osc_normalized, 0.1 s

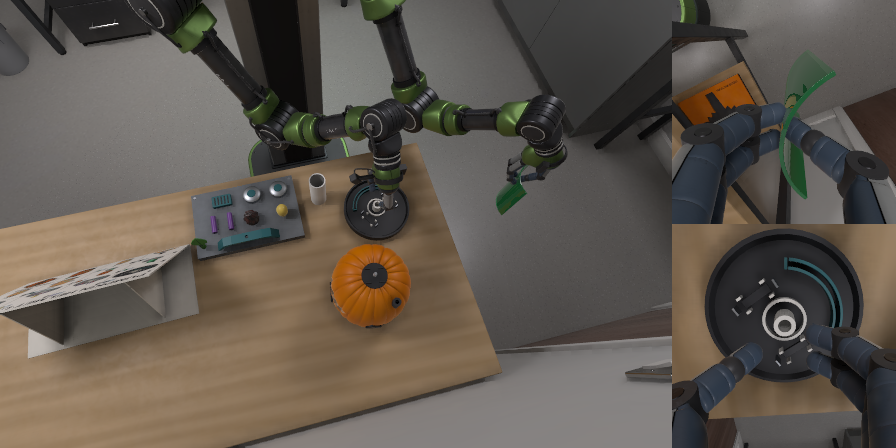R 472 164 106, -1 -1 -100, -100 -3 1, 32, tips 0 -25 146, 12 24 147, -12 24 146. L 504 540 98, -2 -4 -100, 50 86 -5, 0, tips 0 7 145, 12 -7 146, -12 -7 146. Base. Camera 840 -45 959, -35 9 -93, 23 97 1

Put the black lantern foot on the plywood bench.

[0.000, 0.000, 0.031, 0.000, 0.000, 0.000, 0.50, 0.000, 0.000, 0.000, 0.000, 0.000, 0.000, 0.000, 0.000, 0.000, 0.000, 0.000, 0.031, 0.000, 0.000, 0.000, 1.00, 0.000, 0.000, 0.000, 0.000, 0.000, 0.000, 0.000, 0.000, 0.000, 0.000, 0.000, 0.000]
